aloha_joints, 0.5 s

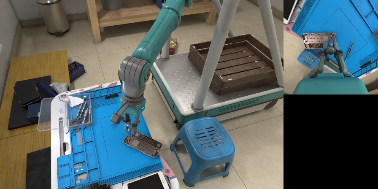R joints -47 30 51 0 -72 2, 770 500 78, 12 12 -99, 71 -71 0, 14. Camera 859 895 673, -21 -66 -72, -95 30 1
[-0.820, 0.530, 0.897, -0.008, -1.254, 0.037, 0.15]

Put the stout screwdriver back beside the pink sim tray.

[-0.819, 0.534, 0.885, -0.007, -1.246, 0.036, 0.05]
